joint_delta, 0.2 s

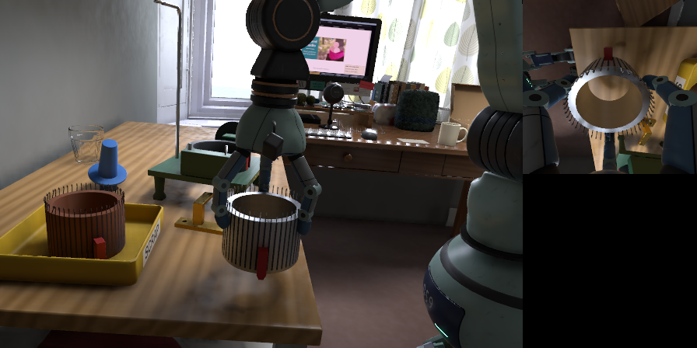R joints -16 5 118 -4 47 48, 366 103 107, 0 0 -100, 87 -50 0, 103, tips 0 -61 147, 51 29 147, -52 29 147. Torso joints 151. Base. Camera 386 611 320, -2 -95 -30, -100 0 8

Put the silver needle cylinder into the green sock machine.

R496450448505603495485t500527498i463479492m537479493 B500500500
